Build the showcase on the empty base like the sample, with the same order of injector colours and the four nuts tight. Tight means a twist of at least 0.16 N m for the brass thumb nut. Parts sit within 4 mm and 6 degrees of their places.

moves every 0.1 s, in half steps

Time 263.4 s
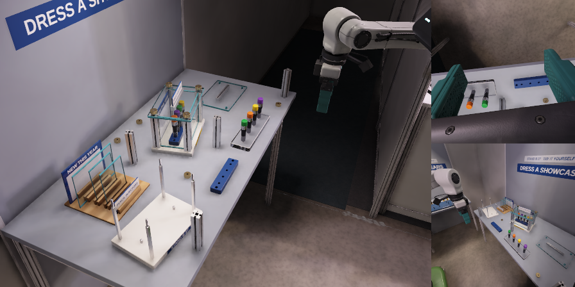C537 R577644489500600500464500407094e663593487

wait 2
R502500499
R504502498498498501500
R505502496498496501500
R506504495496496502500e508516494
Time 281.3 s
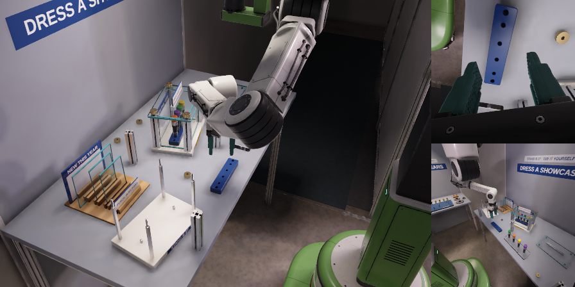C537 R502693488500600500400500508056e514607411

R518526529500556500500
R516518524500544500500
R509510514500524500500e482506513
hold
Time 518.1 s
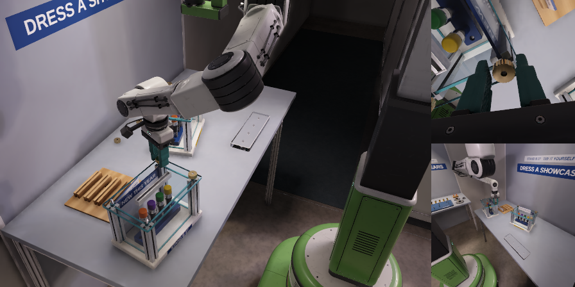C537 R455683464500600500425500566031e504585410

R501500502502378499500
R500498500500378500500
R500500500500380500500
R500500500500380500500e525540501
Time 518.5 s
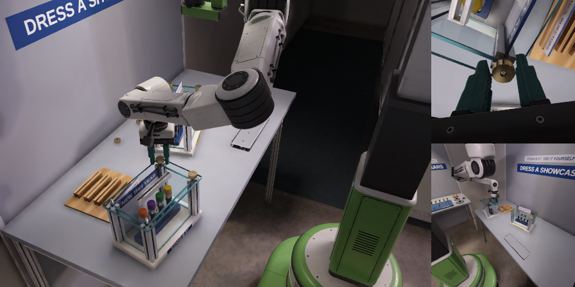C537 R455683464499600501401499483031e510595410

R500500500500378500500
R500500500500378500500
R500500500502378499500
R500500500502378499500
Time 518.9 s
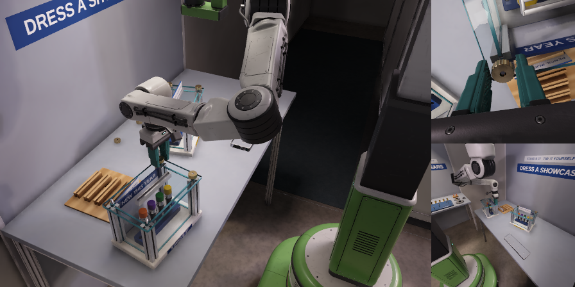C537 R455683464499600501452500412031e516605411

R500500500502378499500
R501500502500378500500e524554517
R500500500499378498500
R500500500502378499500
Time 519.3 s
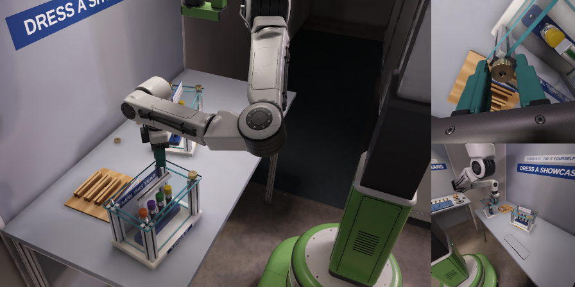C537 R455683464499600500538500408031e522617415

R500500500502378499500
R501500502500380500500
R501500502500380500500e517558536
R502498499500378500500
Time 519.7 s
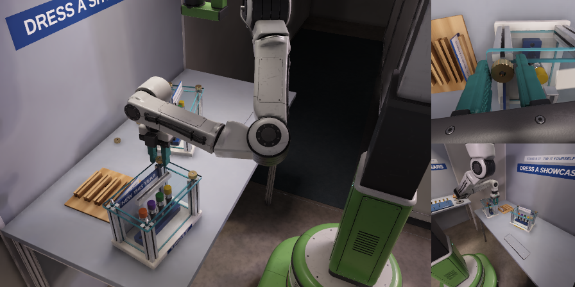C537 R455683464499600500596501472031e527631422

R500498500502378499500
R500500500502378499500
R500500500500380500500e510560557
R500500500500410500500
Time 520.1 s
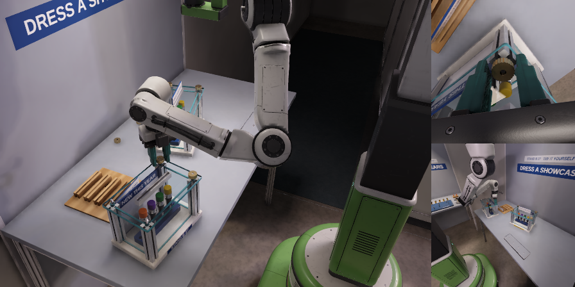C537 R455683464499600500583501555031e530644434

R500500500500458500500
hold
hold
R501500502500500500468
hold
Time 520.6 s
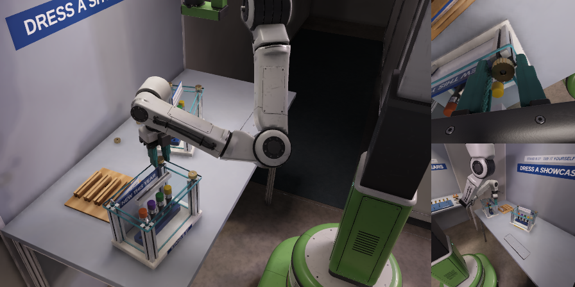C537 R455683464499600500577500564031e531647437

hold
hold
hold
hold
hold
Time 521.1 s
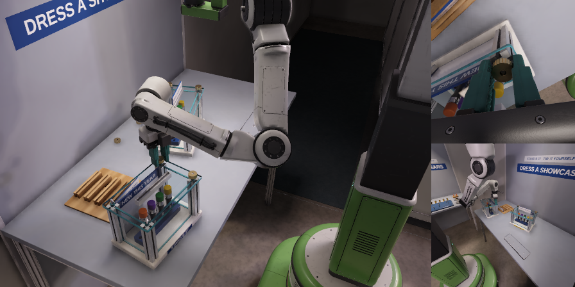C537 R455683464499600500577501564025e531647437

R500500500500532500500
R500500500500580500500e491454453
R500500500498612501500
R500500500498620501500
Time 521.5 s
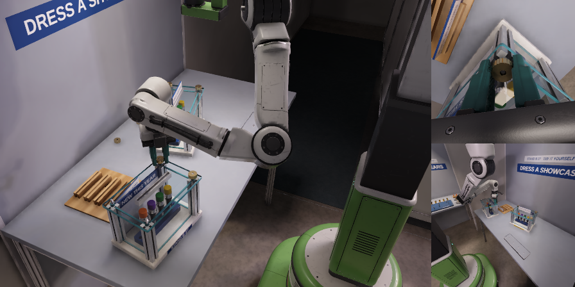C537 R455683464499600501598501520025e529639429

R500500500498622501500
R500500500498622501500e479430452
R500500500498622501500
R503498501498622501500
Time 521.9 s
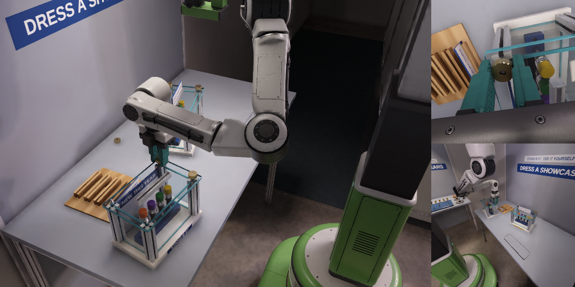C537 R455683464499600501577501436025e525625419

R503498501498622501500
R503498501498620501500e475436472
R502498499498600501500
R502498499498570501500
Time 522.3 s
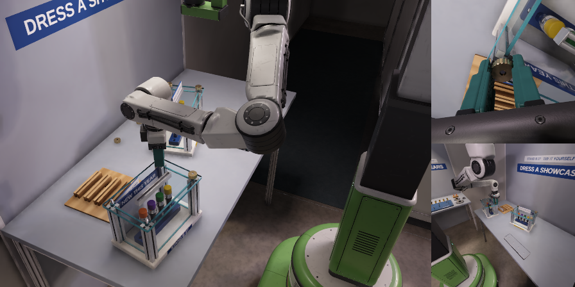C537 R455683465499600501504501400025e520613414

R502498499498548501500
R502498499497540499500
R502498499497540499500
R504498498500540500500
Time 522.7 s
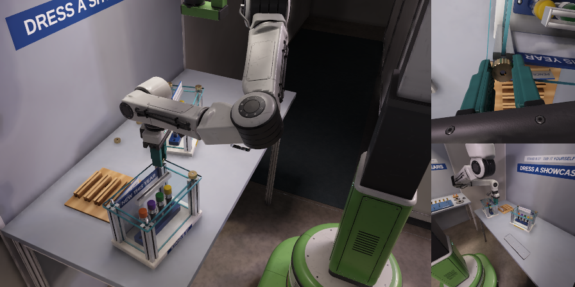C537 R455683465499600501471500404025e518609412

R504498498500560500500
R504498498498592501500
R502498499497614499500e468444489
R502498499497622499500
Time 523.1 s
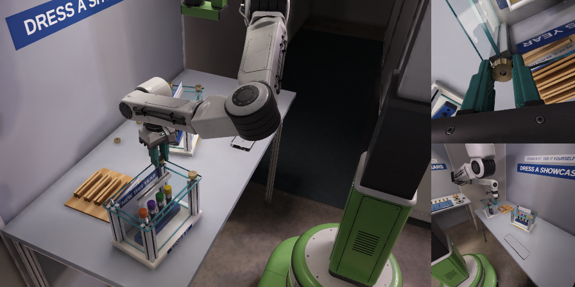C537 R455683465499600501421500439025e514601411

R501498497496622502500
R501498497496622502500
R501498497498622501500
R501498497498622501500
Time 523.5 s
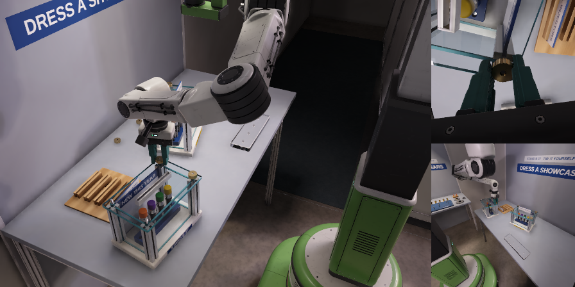C537 R455683465500600501403500524025e508591410

R501498497499622503500
R501498497499622503500e473454504
R499498498499622503500
R499498498498622501500
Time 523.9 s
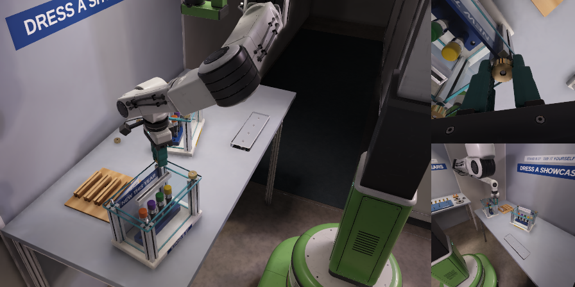C537 R455683465500600501458499591025e502581411

R499498498499622503500
R499498498499622503500
R499498498499590503500
R499498498498542501500
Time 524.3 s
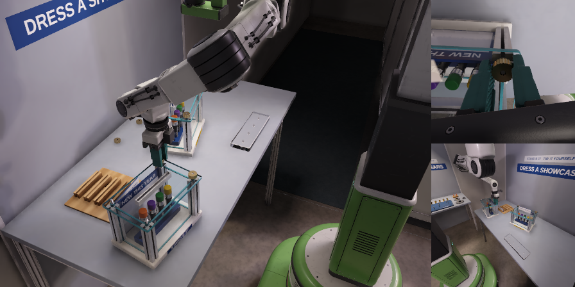C537 R455683464500600501537499593025e497575412

R500498500498512501500
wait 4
R500496500
hold
hold
R500496500500500500510
R500496500500500500507
hold
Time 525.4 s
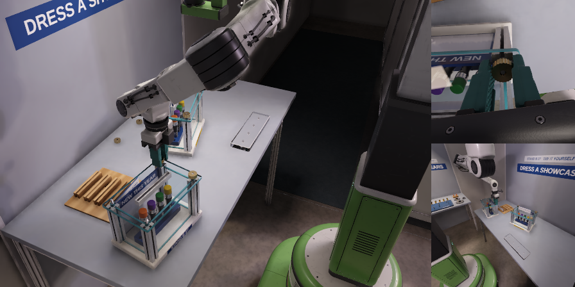C537 R455683464500600501542500591025e497575412

hold
hold
hold
R500500500500488500500
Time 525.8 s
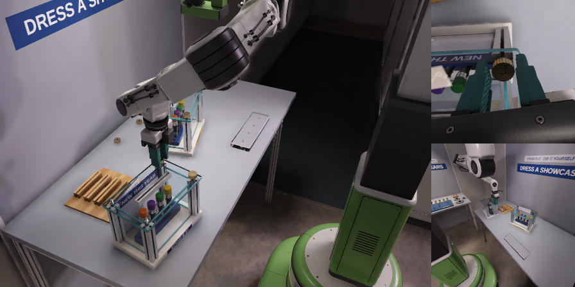C537 R455683464500600501542500591032e497574412

R500500500500444500500
R500500500500402500500e516524492
R503500501500382500500
R500500500500378500500
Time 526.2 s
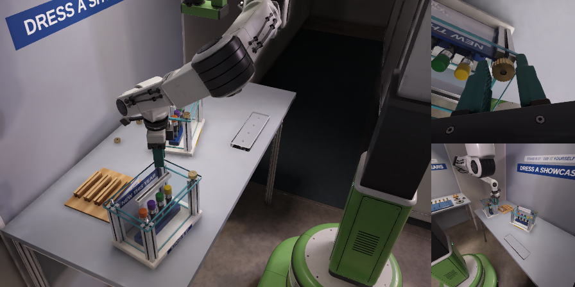C537 R455683464499600500483500599032e500579411

R500500500502378499500
R500500500502378499500e522534496
R500500500500378500500
R500498500500380500500
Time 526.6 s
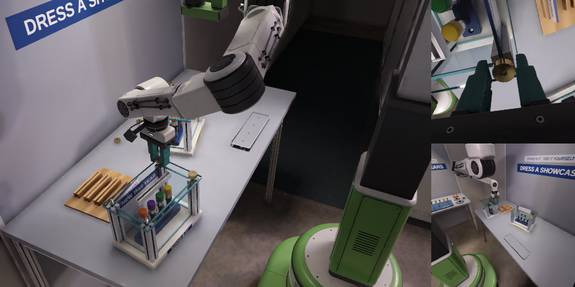C537 R455683464499600500412499548032e506587410

R500498500502378499500
R500500500502378499500
R500500500499378498500
R500500500499378498500
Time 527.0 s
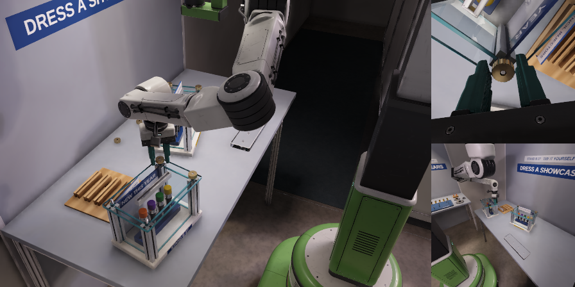C537 R455683464499600501408500462032e512597410

R500500500500378500500
R500500500502378499500e528548509
R500500500502380499500
R500500500500378500500
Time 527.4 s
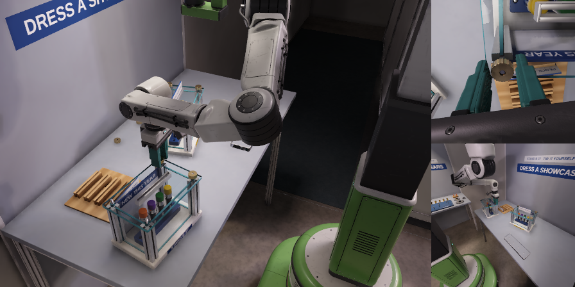C537 R455683464499600501472501404032e518608412

R501500502500378500500
R501500502502378499500
R500500500502378499500e523556525
R500500500499378498500
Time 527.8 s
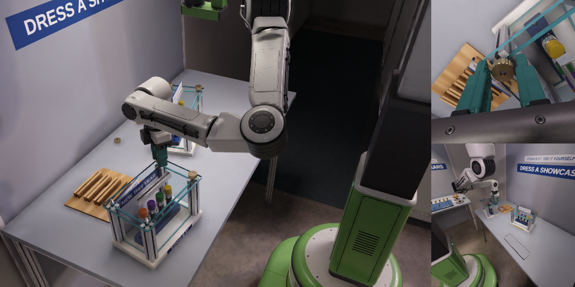C537 R455683465499600501558501419032e523621417

R500498500499380498500
R501500502500380500500
R502500499500378500500
R500500500502378499500e518562547
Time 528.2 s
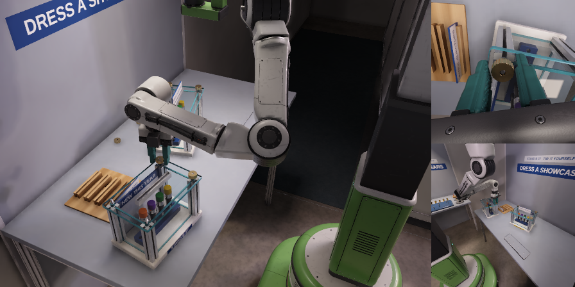C537 R455683464499600500600501494032e528635425

R500500500502378499500
R500500500500390500500
R500500500500434500500
R500498500500476500500
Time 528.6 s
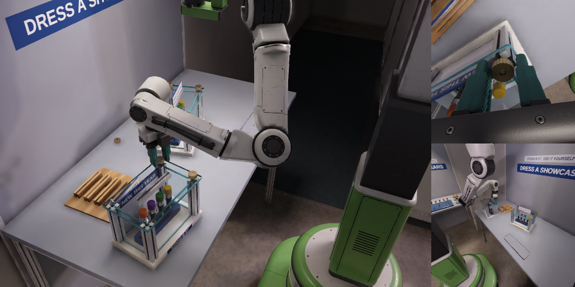C537 R455683464499600501578500563032e530646435

hold
R501500502
hold
hold
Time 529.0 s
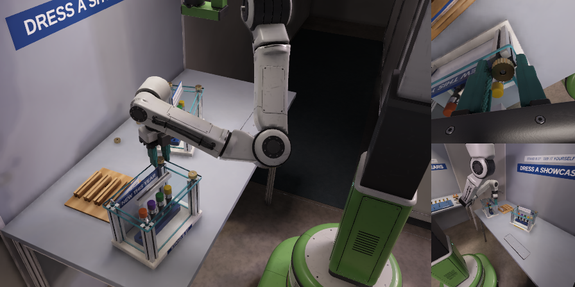C537 R455683465499600501577500564032e530646436

hold
R500500500
hold
hold
R500500500500500500468
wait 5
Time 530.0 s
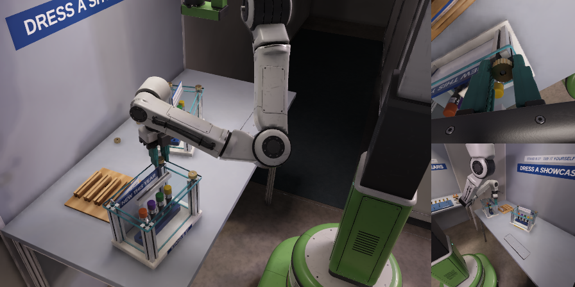C537 R455683465499600501577500564025e530646436

hold
hold
R500500500498512501500
R500500500498556501500e494466465
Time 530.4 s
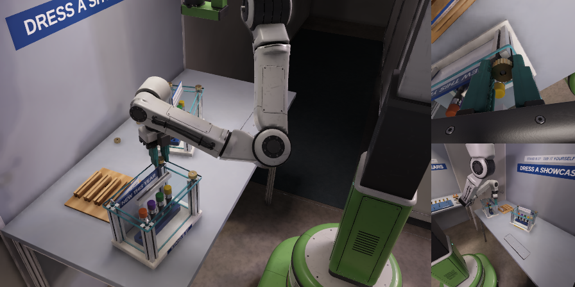C537 R455683464499600500582500557025e530646435

R500500500498598501500
R500500500498618501500
R500500500498622501500e483430446
R500500500498622501500
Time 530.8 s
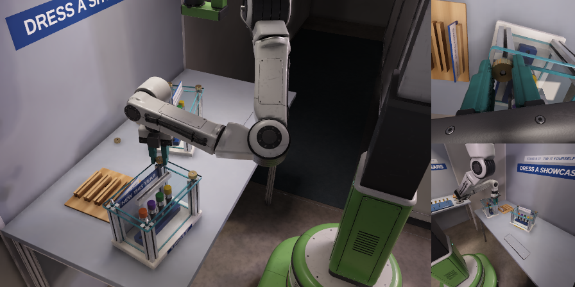C537 R455683464500600501597501476025e527633424

R500500500498622501500
R500500500498622501500
R503500501499622503500e477432467
R503500501499622503500
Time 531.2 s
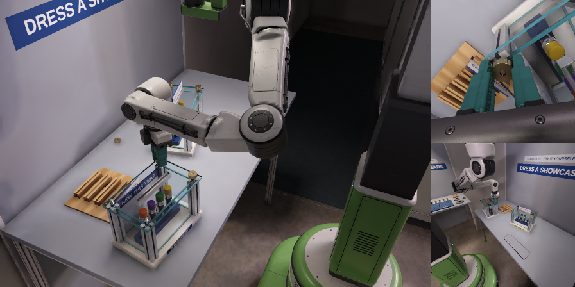C537 R455683465499600501542501409025e522619416

R503500501498622501500
R502500499497622499500
R502500499497622499500
R502500499498622501500
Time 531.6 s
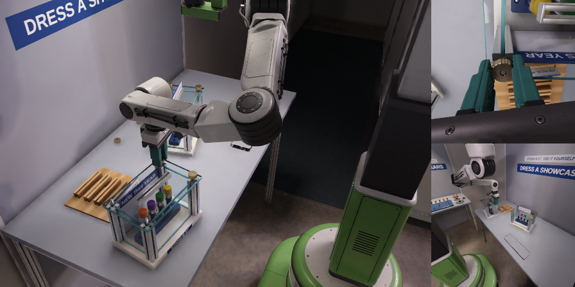C537 R455683465499600501455501411025e517607412

R502500499498620501500
R502500499498620501500
R502500499498622501500e464442495
R502500499496622502500
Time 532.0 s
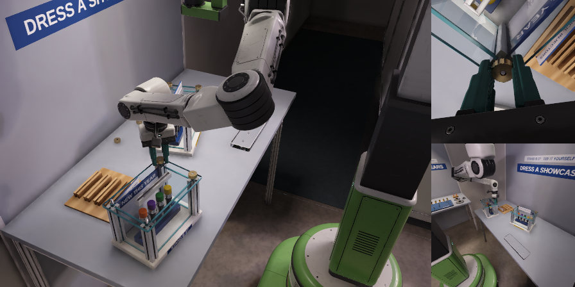C537 R455683465500600501402500479025e511595410

R502500499496622502500
R502500499498622501500
R502498499498622501500
R502500499499622503500
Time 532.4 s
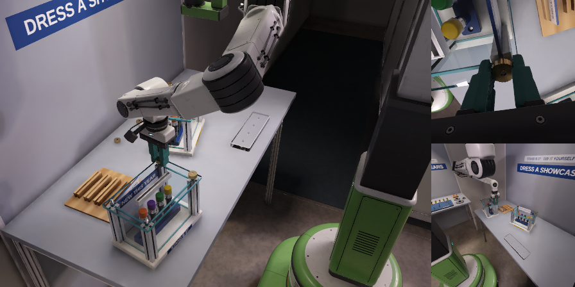C537 R455683465500600501422499563025e504586410

R500500500499616503500
R500500500500494500500
hold
hold
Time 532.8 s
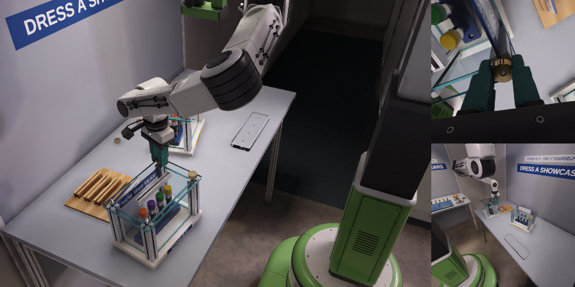C537 R455683465500600500428499570024e503584410

hold
R500498500500500500500
hold
R500498500500514500500
R500498500500534500500
